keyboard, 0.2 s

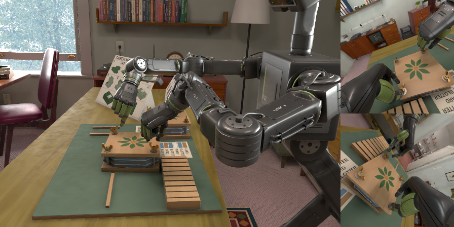R -164 379 1071, -31 95 -8, 7 -6 -100, 8, tips 15 31 125, 15 63 126, 7 44 74, -10 41 66, -22 39 60. L -46 379 920, -4 96 28, 99 0 17, 7, tips 15 -31 125, 15 -62 125, 6 -44 74, -10 -40 66, -21 -39 59. Base. Camera 508, 1 31 95, 100 -2 0

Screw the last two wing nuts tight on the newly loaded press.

R> a22 i2 q11 j3 x1
